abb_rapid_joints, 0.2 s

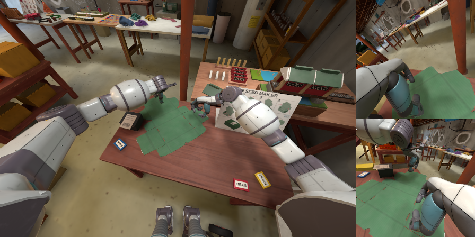R joints 37 39 -33 100 74 -66 -3, 613 -124 119, -27 32 -91, 76 65 0, 12, tips 24 35 133, 26 81 135, 8 55 93. L joints 68 32 -75 87 26 -83 88, 782 151 90, 0 0 -100, -85 -53 0, 24, tips 24 -28 133, 25 -88 135, 8 -55 93. Torso joints 553. Base. Head 0 54. Camera 122 0 744, 59 0 -81, 0 -100 0
T_ROB_R: MoveAbsJ [36.7,39.2,-33.2,100.2,73.8,-65.7,-2.8], vmax, fine, tool0;
T_ROB_R: g_MoveTo 12.4;
T_ROB_R: Set_thumb [23.9,35.1,133.1];
T_ROB_R: Set_index [26.0,81.1,135.2];
T_ROB_R: Set_middle [8.4,54.6,93.2];
T_ROB_L: MoveAbsJ [68.0,31.9,-75.2,86.7,26.0,-83.2,88.4], vmax, fine, tool0;
T_ROB_L: g_MoveTo 23.5;
T_ROB_L: Set_thumb [24.2,-27.6,133.1];
T_ROB_L: Set_index [24.9,-88.4,134.8];
T_ROB_L: Set_middle [8.2,-54.6,93.0];
Set_torso [553.3];
Set_base [0.0,0.0,0.0];
Set_head [0.0,54.0];

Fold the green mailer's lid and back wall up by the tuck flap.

T_ROB_R: MoveAbsJ [35.7,37.7,-34.1,97.7,73.0,-63.8,-5.2], vmax, fine, tool0;
T_ROB_R: g_MoveTo 12.0;
T_ROB_R: Set_thumb [23.8,34.4,133.0];
T_ROB_R: Set_index [25.8,80.8,135.2];
T_ROB_R: Set_middle [9.1,54.7,92.8];
T_ROB_L: MoveAbsJ [66.0,31.0,-76.3,83.8,23.9,-79.8,89.5], vmax, fine, tool0;
T_ROB_L: g_MoveTo 23.9;
T_ROB_L: Set_thumb [24.1,-27.6,133.0];
T_ROB_L: Set_index [25.1,-89.2,135.5];
T_ROB_L: Set_middle [8.2,-54.2,93.6];
Set_base [-0.1,0.1,0.0];
